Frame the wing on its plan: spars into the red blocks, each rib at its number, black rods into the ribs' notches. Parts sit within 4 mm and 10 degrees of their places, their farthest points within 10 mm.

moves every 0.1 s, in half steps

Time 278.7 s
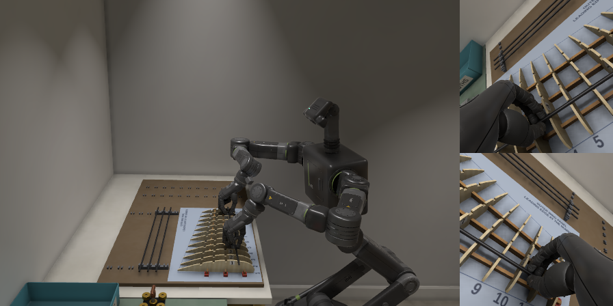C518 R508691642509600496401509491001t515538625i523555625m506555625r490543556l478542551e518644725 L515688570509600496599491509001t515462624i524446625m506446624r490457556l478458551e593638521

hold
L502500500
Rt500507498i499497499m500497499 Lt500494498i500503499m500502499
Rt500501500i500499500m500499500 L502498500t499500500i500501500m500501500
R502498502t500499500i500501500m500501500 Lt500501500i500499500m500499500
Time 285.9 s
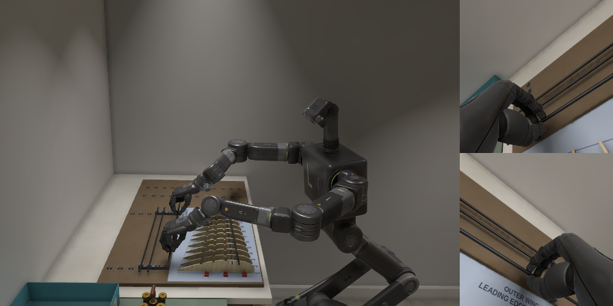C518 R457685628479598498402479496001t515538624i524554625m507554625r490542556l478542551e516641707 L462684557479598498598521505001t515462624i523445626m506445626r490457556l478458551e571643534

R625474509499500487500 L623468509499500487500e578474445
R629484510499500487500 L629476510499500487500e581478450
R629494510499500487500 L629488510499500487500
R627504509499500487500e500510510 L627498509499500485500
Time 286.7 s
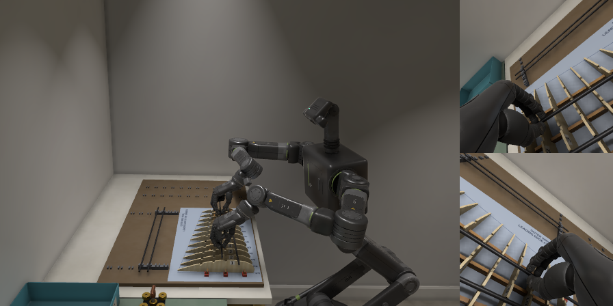C518 R499684631491599495401491496001t515538624i524554625m507554625r490542556l478542551e516641713 L503681559491600495599509505001t515462624i523445626m506445626r490457556l478458551e598640519

R518520502 L516520503
hold
hold
R502498502
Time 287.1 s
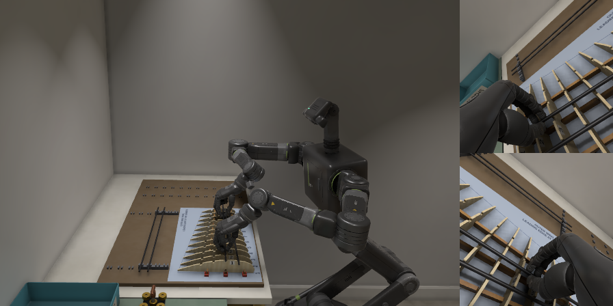C518 R502687631493600496400492496001t515538624i524554625m507554625r490542556l478542551e516642712 L506684560493600496600507505001t515462624i523445626m506445626r490457556l478458551e599641518

hold
L502498502498500500500
R502502502 L503500503
R501508504498500500500 L503504503
R501510504 L503508503
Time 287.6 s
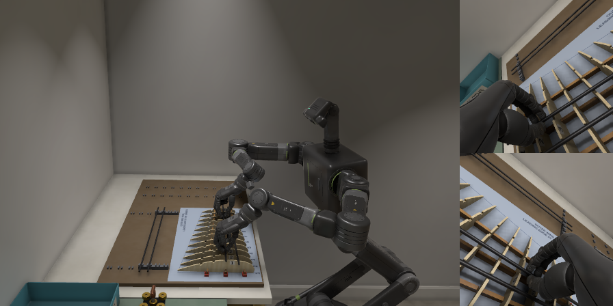C518 R502688631493600496400493496001t515538624i524554625m507554625r490542556l478542551e516643712 L506684560493600495600507505001t515462624i523445626m506445626r490457556l478458551e599641519

R502510502 L502510502
R502510502 L502510502
R502510502 L502508502
R500510502 L502508502
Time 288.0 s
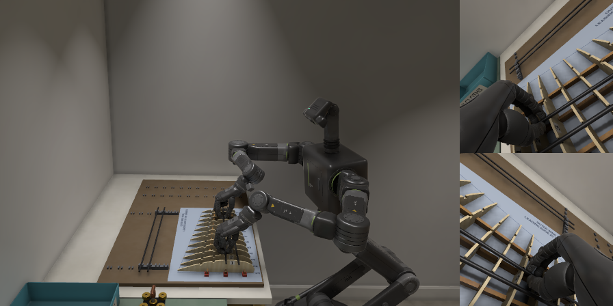C518 R502690631493600495400493496001t515538624i524554625m507554625r490542556l478542551e516644713 L506687560493600495600507505001t515462624i523445626m506445626r490457556l478458551e599641518

R500510502 L502510502
hold
R502504502 L502506500
Rt501511496i499496499r499501500 L502504500
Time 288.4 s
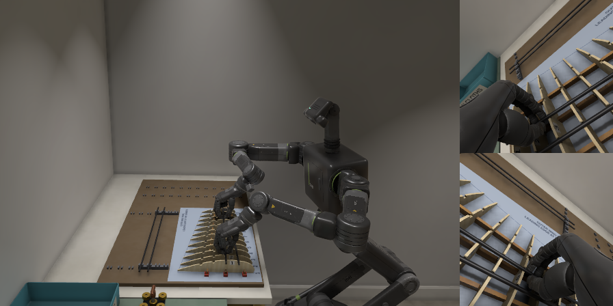C518 R502691631492600495400492496001t515538624i524554625m507554625r490542556l478542551e516644713 L506687560493600495600507505001t514462624i523445626m506446626r490457556l478458551e599642519

hold
hold
Rt500505498i499498499m500497499 L502502502t500494499i500503499m500503499
R502502502t500500501i500500499m500499500r501500500 Lt500501500i500501500m500501500
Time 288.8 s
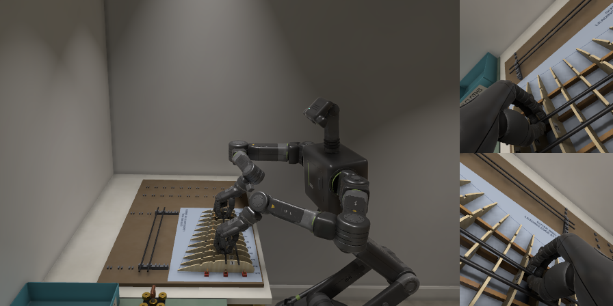C518 R502691631493600495400492496001t515538624i524554625m507554625r490543556l478542551e516644713 L506687560493600495600507505002t514462624i523445626m506445626r490457556l478458551e599642519

R502500502t500499500i500501500m500501500 L502500502i500499500m500499500
Rt500499500i500502500m500502500 Lt500501500i500498500m500498500
R502496502t500498499i500503500m500503499 L503496503t500501500i500497500m500497500
R502492502t500497500i500503500m500503500 L503492503t500503500i500497500m500497500
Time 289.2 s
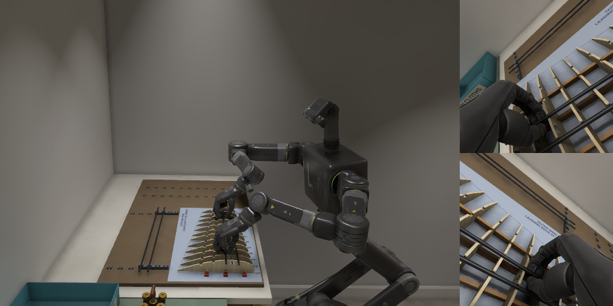C518 R502691631493600495400493496005t514536624i524556625m507556625r491543556l478542551e516644713 L506688560494600495600507505006t514464625i524443626m506443626r490457556l478458551e599642519

R502486502t500496500i500505500m500505500r500498503l500499503 L502484502t500504500i500495500m500495500r500502504l501502502
R500476502t500498500r499499504 L500476502t501503500l501503503e500486500
R490458500r499499503l500498506 L490458500r500502507l500502505
R474444496500500502500t501500500r500499506 L473446500500500502500
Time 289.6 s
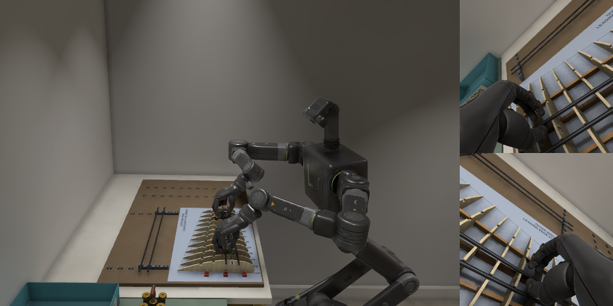C518 R501687631493600495400493496013t514533624i524561625m507561625r490541560l478540554e516642713 L506684559493600495600507505014t515468625i524439626m506439626r490459560l479461554e599640519

R439448487501500504500r500499505l500500503 L437454498501500504500r500500502l500500502
R404462479502500509500r500499504l501500502 L402472497500498508500r500500502l501500502
R377478473502500509500r500500502 L377490493502498511500r500500502e414498536
R369490473502500511500 L368498494502500511500l501500502
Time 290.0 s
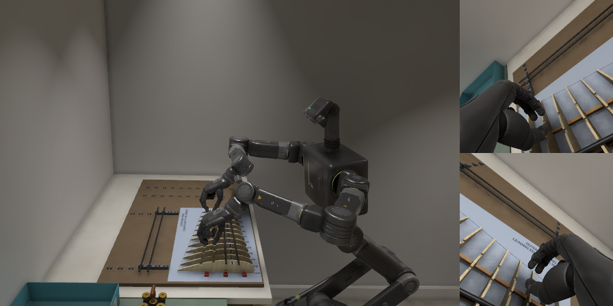C518 R489680628490599496401490496014t515532624i524561625m507561625r490540565l478540558e516638710 L493678559490599496599510505014t515468625i524439626m506439626r490460564l479461557e588638523

R369498473501498513500l500500501 L366506493502500511500r500500502l500500502
R371504474501498513500 L370510494501500513500
R371512474501500513500 L370518494501500513500
R375520474501500513500 L373520492501500513500e411518577
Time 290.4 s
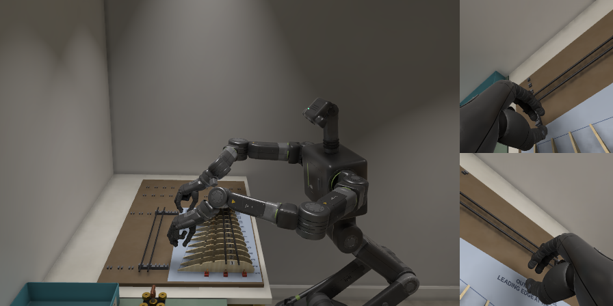C518 R460680622483599498402483495014t515532624i524561625m507561625r490540566l478540559e516638701 L464680557484599498598517505014t515468625i524438626m506439626r490460566l478461559e571641533

R384524477501500513500 L381524492501500513500e414518584
R398524480502500511500 L397524494499500512500
R433528487500500508500 L433530498
R465530492 L463530500499498506500
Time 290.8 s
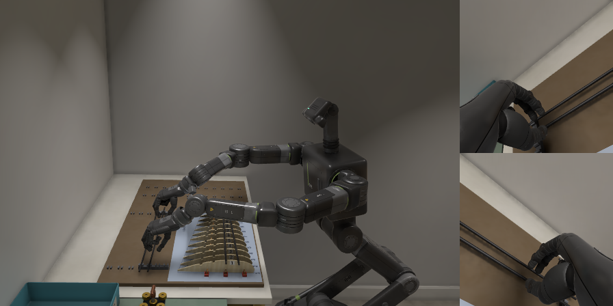C518 R440685618478597499403478495014t515532624i524561625m507561625r490540566l478540559e518642688 L444685556478598499597522505014t515468625i524438626m506439626r490460566l478461559e557644548

R490522500 L488520499
hold
R502500502
hold
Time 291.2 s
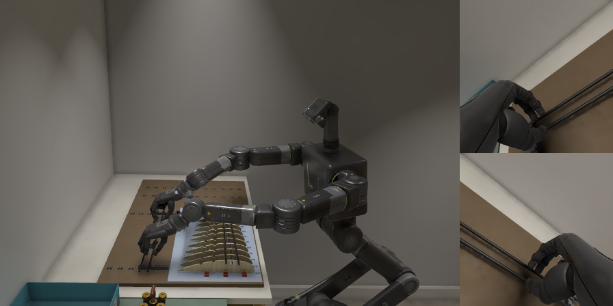C518 R439688617476597499403476495014t515532624i524561625m507561625r490540566l478540559e518643686 L442688555477597498597524506014t515468625i524438626m506439626r490460566l478461559e556646550

hold
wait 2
L503496505
hold
hold
